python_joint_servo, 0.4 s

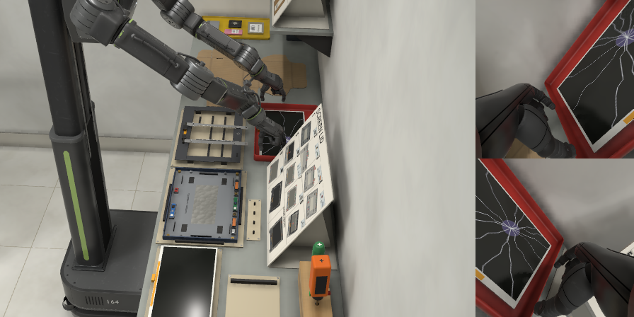R joints 58 10 -112 59 21 -52 90, 563 -72 49, 3 -17 -98, 100 1 3, 40, tips 13 4 105, 12 75 106, 5 37 61, -8 34 55, -18 33 49. L joints 25 23 -46 69 0 -48 44, 563 210 50, 3 17 -98, -100 0 -3, 41, tips 13 -3 104, 13 -76 105, 5 -37 63, -8 -34 55, -18 -33 50. Torso joints 926. Base. Camera 513 -1693 1340, -3 77 -64, 100 5 2
right.servo_j([1.013, 0.181, -1.948, 1.033, 0.360, -0.908, 1.579])
right.gripper.move(0.040)
right.move_thumb(0.013, 0.004, 0.105)
right.move_index(0.012, 0.075, 0.106)
right.move_middle(0.005, 0.037, 0.061)
right.move_ring(-0.008, 0.034, 0.055)
right.move_little(-0.018, 0.033, 0.049)
left.servo_j([0.438, 0.407, -0.807, 1.200, 0.005, -0.842, 0.762])
left.gripper.move(0.041)
left.move_thumb(0.013, -0.003, 0.104)
left.move_index(0.013, -0.076, 0.105)
left.move_middle(0.005, -0.037, 0.063)
left.move_ring(-0.008, -0.034, 0.055)
left.move_little(-0.018, -0.033, 0.050)
torso.move(0.926)
base.move(0.000, 0.000, 0.000)

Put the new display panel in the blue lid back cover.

right.servo_j([1.020, 0.253, -1.951, 1.221, 0.309, -1.016, 1.638])
right.move_index(0.012, 0.076, 0.106)
right.move_ring(-0.008, 0.034, 0.054)
left.servo_j([0.359, 0.465, -0.795, 1.365, -0.019, -0.914, 0.793])
left.move_middle(0.005, -0.037, 0.062)
left.move_little(-0.017, -0.033, 0.050)
